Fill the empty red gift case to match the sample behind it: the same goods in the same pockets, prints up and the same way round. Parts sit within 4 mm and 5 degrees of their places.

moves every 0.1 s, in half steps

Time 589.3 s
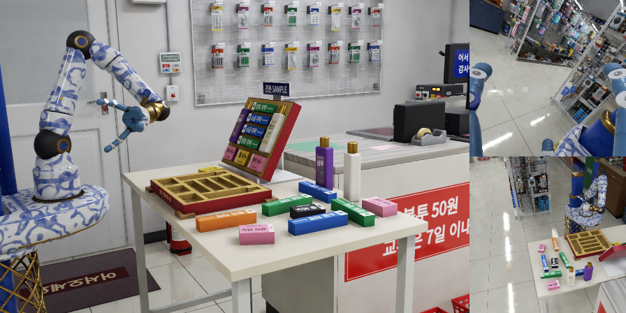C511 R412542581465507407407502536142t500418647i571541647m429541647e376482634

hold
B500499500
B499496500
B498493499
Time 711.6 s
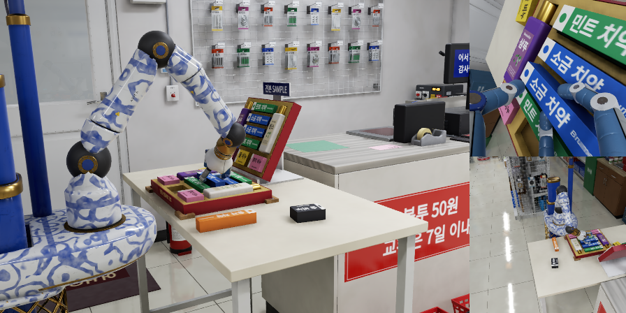C511 R477592622467565568528576441043t500460646i522510647m478510648e450490554

Ri499500500m501500500
Rt500499500i501500500m499500500
R499498502t500498500i501500500
R499496502t500497500i501501500m499501500
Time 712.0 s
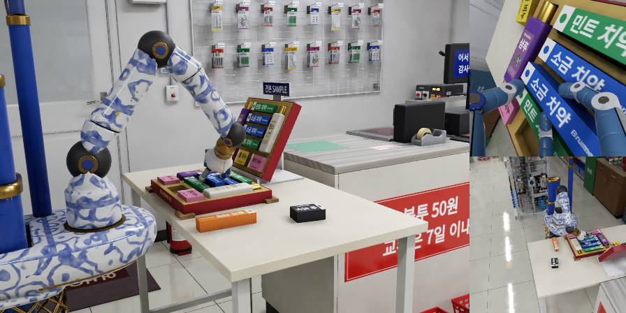C511 R477592622467565568528576441046t500459646i524510648m475511648e450490554

R500494500t500497500i502502500
R499488498t500494500i506505499m494505499
R500480500t500489500i515510499m486510499
R499470502t500491500i514510499m486511499
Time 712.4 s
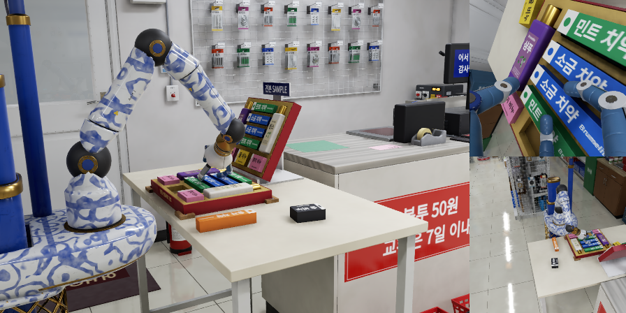C511 R477589622468565568528576441065t500450646i532517647m468517647e448488554

R498456513502500491500t500496500m490508499
R496446530506500479500t500501500
R494448558508498462500t500503500
R495456581507498446500t500504500
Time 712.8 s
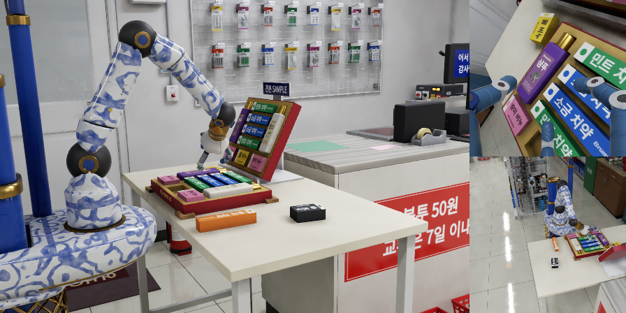C511 R477578631481568571544570444078t500450646i539522647m461522647e438483554

R493468594505496438500t500505500
R492480598499496434500t500505500
R492492600491496434500
R491498597482494439500
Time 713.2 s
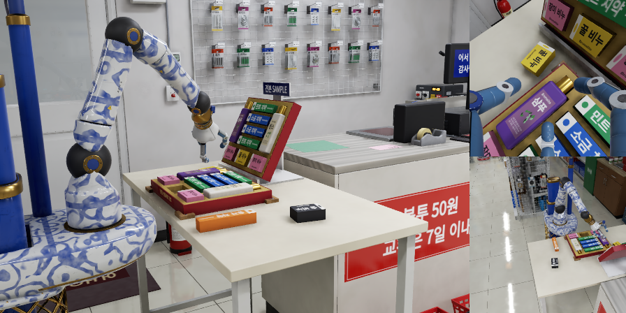C511 R476575650508572569571545445074t500455646i539522647m461523647e429480558

R494502583481494449500
R495506573481496458500
R495508566480496462500
R496512570477494465500e434526595
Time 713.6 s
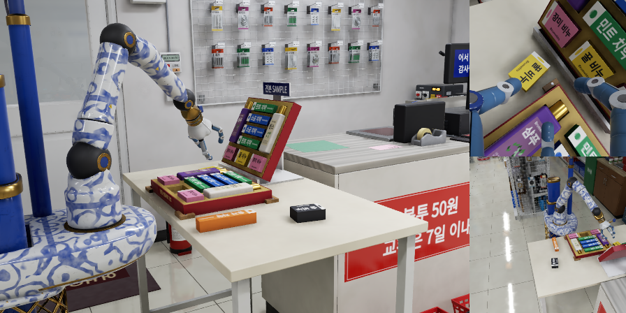C511 R476576668530576558584508446074t500455646i539522647m461523647e421483573

R497520574471492465500e428542607
R498526578468492464500
R495536575469492465500
R494548564471494473500
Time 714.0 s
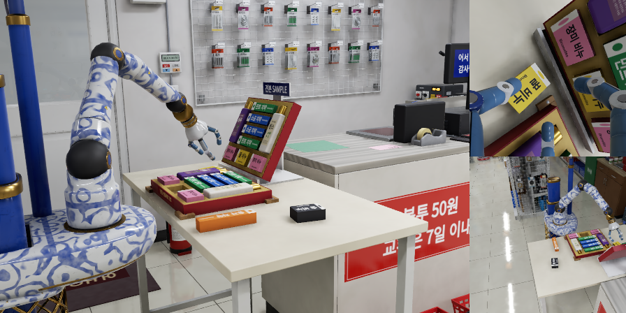C511 R475582682543579545586480452074t500455646i539522647m461523647e407494595

R498550542480496483500
R500542521491498490500
R502524506
hold
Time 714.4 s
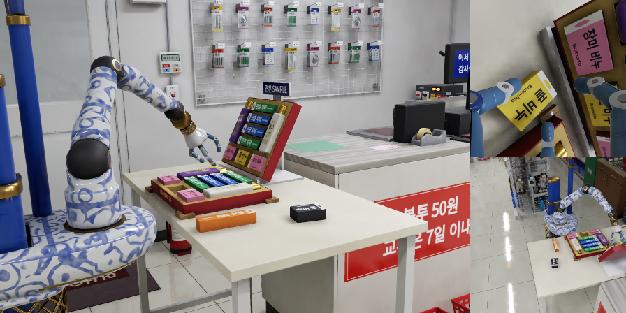C511 R475590688548579538585469456074t500455646i539522647m461523647e403503605

hold
hold
hold
R504512501
R507526504
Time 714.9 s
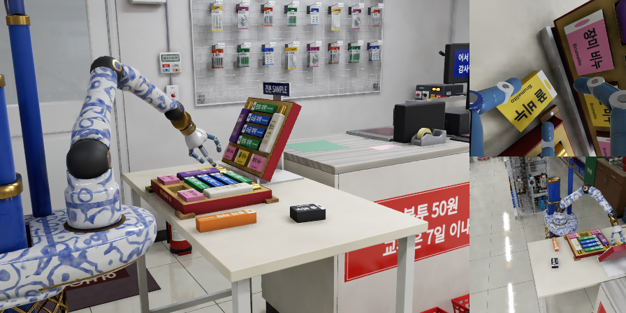C511 R476591688548579538584469456074t500455646i539522647m461523647e403504606

R508530506500498500500
R506526505
R505520503
R504516501
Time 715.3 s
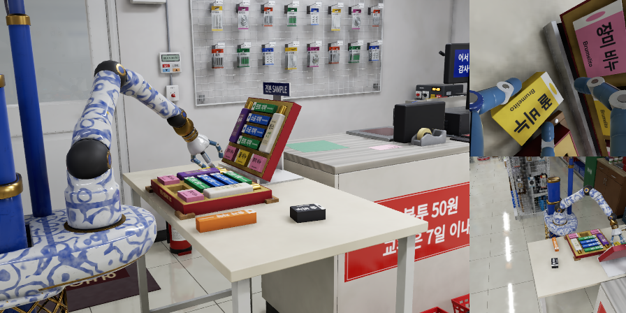C511 R477597689548579538585469457074t500455646i539522647m461523647e404507608

R502508501
R500502500
hold
hold
Rt500509500m508495500
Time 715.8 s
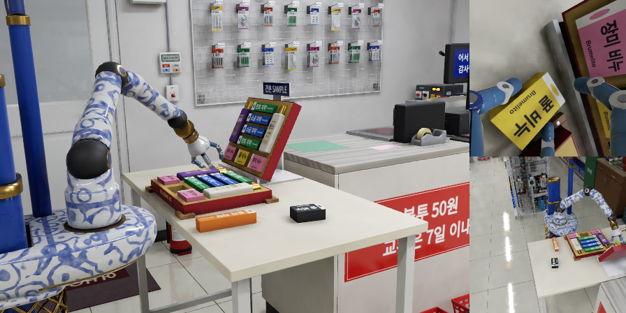C511 R477598689548579539585469457074t500455646i539522647m461523647e405507609

hold
hold
Rt500506500m505497500
Rt500508499m507495499
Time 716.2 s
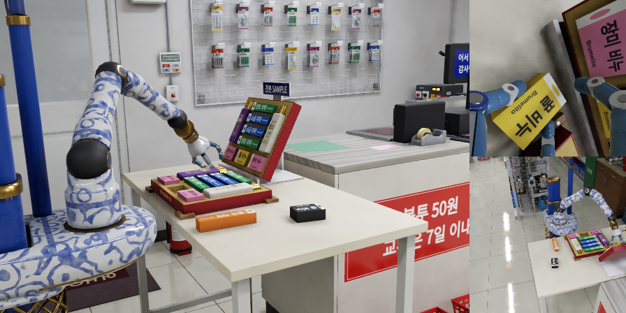C511 R477598689548579539585469457066t500462647i539522647m466520647e405507609

Rt500510499m510493499
Rt500511498m512490497
Rt500511497m513487496
Rm513484495
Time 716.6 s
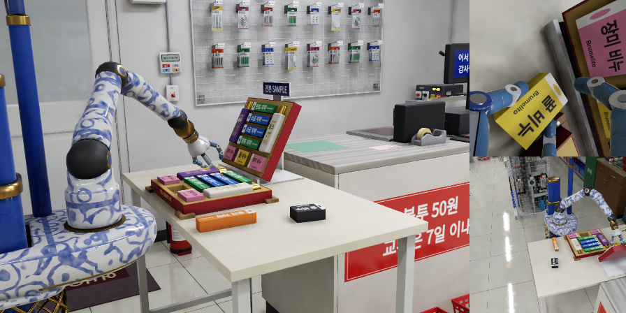C511 R477598689548579539585469457064t500464647i539522647m468522648e405507609

Rt500510496m513481494
hold
hold
R500484500
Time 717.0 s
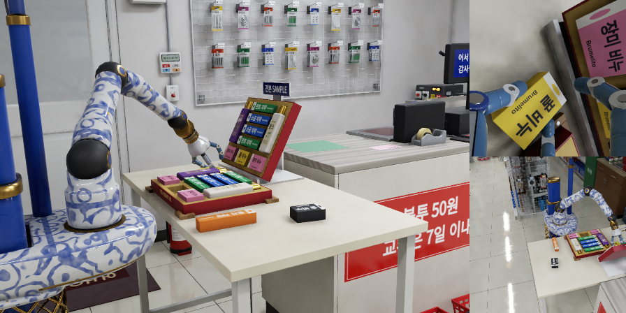C511 R477598689548579538585469457064t500462647i539522647m468519647e405507609

R499468498
R498452492500496500500
R495442483500492500500
R489436455500480500500
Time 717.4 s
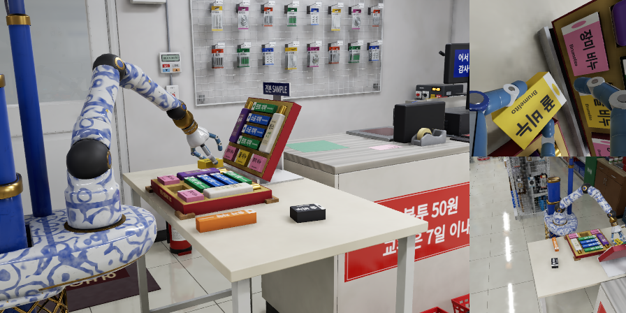C511 R476587686546579541587469461064t500462647i539522647m468519647e405502604

R478434427498466501500
R473446404499456502500
R469460397499450502500
R467470397501448502500
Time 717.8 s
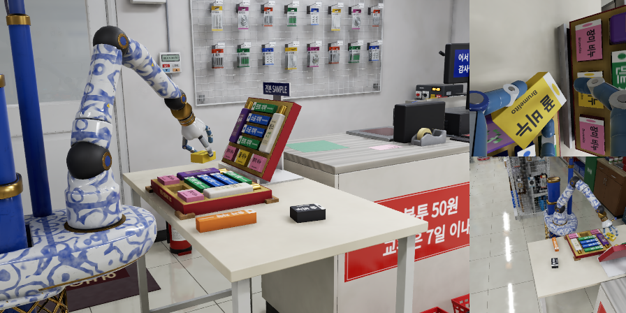C511 R471578669533579552594469487064t500462647i539522647m468519647e415484578

R467478403501450502500e541462379
R468484405501452502500e514474400
R468490407501452502500e494482423
R470496407501450502500
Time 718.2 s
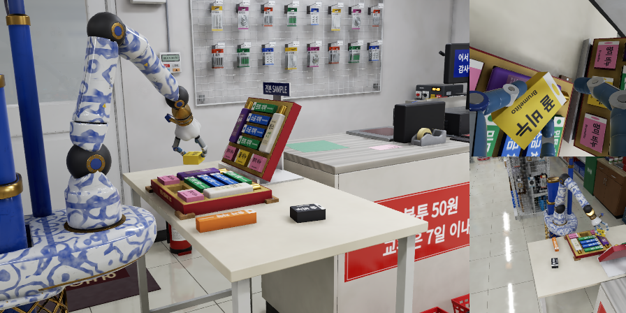C511 R462575645511579560592468525064t500462647i539522647m468519647e418477556

R468500401501448502500
R467508395501446502500
R466518393501446502500
R470530398499448502500
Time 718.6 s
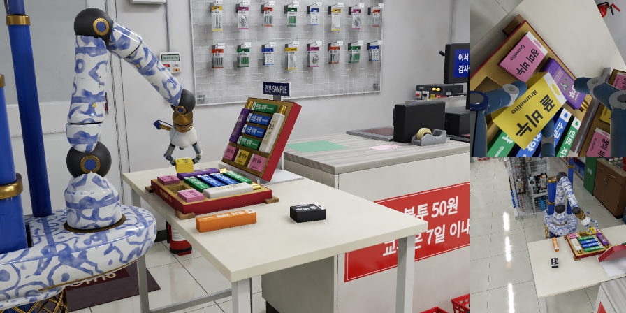C511 R455577626490579561578468554064t500462647i539522647m468519647e413475548

R475538418499458502500
R482542441499470502500
R489538464498482501500
R495528485498490501500
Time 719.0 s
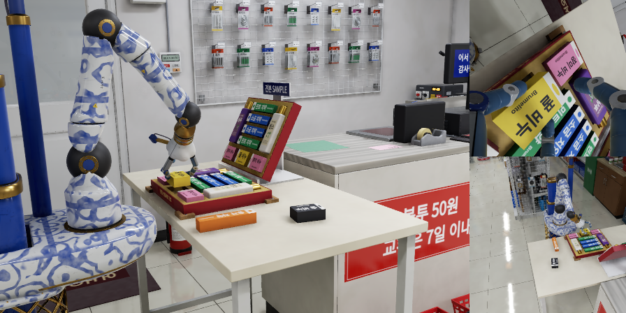C511 R450586612475579556563469571064t500462647i539522647m468519647e418476548

R498516494
R501504498498500501500
hold
hold
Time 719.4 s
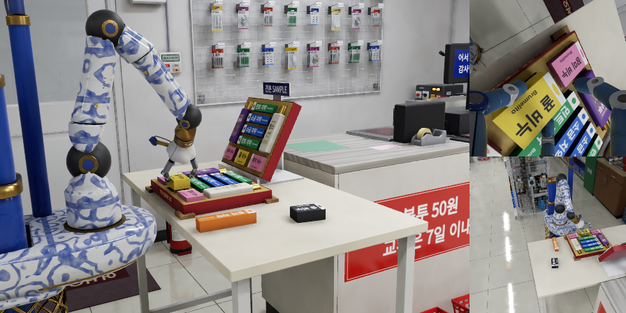C511 R450587611474579556563470572064t500462647i539522647m468519647e420476549

R501504504490500495500
R502510506483498491500
R500512506
R501512502
